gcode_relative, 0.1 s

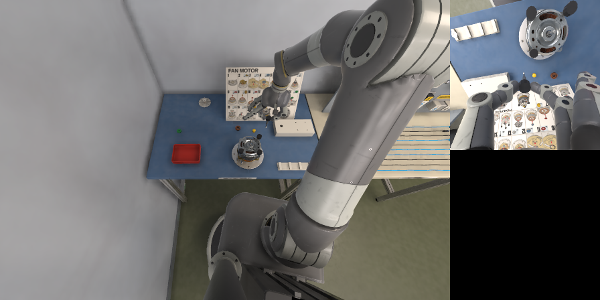R 561 80 220, 0 0 -100, 2 100 0, 19, tips 0 -23 176, 30 108 170, 0 20 178, -30 95 176. Base. Camera 3 170 873, 46 10 -88, 21 -98 0

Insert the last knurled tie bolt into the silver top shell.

G91 G1 X-11.9 Y18.0 Z-1.4 A0.0 B0.1 C6.0 S4.6
M100 (thumb) 0.0 -1.0 0.0
M100 (middle) 0.0 1.0 1.0
